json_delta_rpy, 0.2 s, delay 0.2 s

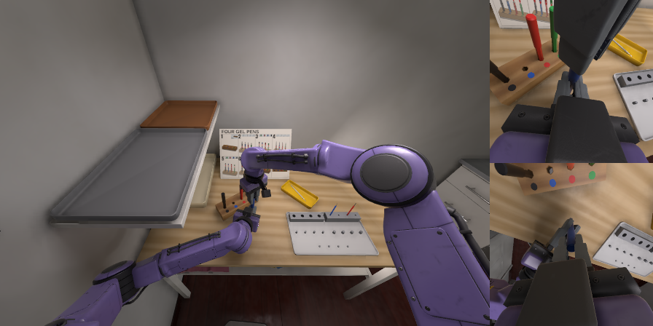R 545 2 949, 0 0 -100, 63 -78 0, 16. L 545 3 872, 84 -21 -50, -24 -97 0, 11. Base. Camera 135 6 1492, 76 5 -65, 7 -100 0

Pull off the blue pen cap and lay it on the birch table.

{"right": {"position": {"x": -0.1, "y": -0.1, "z": 8.2}, "grip": 0.00}, "left": {"grip": 0.00}}
